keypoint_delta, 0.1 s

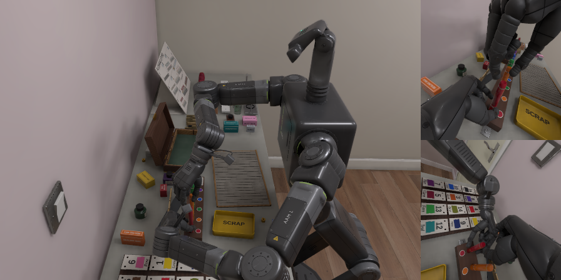R -54 809 853, 0 100 -1, -71 -1 -70, 10, tips 15 29 124, 16 65 126, 7 43 74, -10 40 66, -21 39 60. L -57 908 848, 57 67 47, 63 0 -77, 12, tips 15 -28 124, 16 -66 125, 7 -44 73, -10 -41 65, -21 -39 59. Base. Camera 980, 1 56 83, 100 -2 0

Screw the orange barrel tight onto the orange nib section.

R500491500499501499500501499t500500500i500500500m500500500r500500500l500500500 L494490494497500503502500496t500500500i500500500m500500500r500500500l500500500
